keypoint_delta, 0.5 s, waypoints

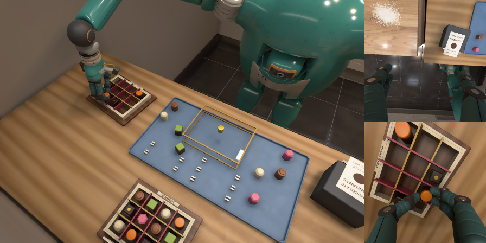R -285 563 556, 0 100 0, -15 0 -99, 18, tips 0 -17 146, 12 17 147, -12 17 147. L 602 319 189, 0 100 0, -85 0 52, 126, tips 0 75 145, 12 -74 147, -12 -74 147. Base. Camera 614, -1 80 60, 100 1 0

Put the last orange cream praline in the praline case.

R500501500501501505499501496t500498501i500502500m500501500 L500500500 B500500500
